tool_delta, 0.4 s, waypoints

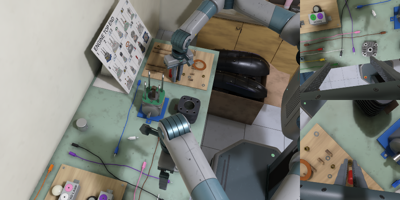R 135 1076 892, 0 100 0, -93 0 -37, 15. L 65 893 356, 0 100 0, 29 0 96, 128. Base. Camera 1924, 0 82 58, 100 0 0

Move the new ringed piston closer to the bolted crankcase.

R501509470493509513485 L561525520502507497483 B500500500
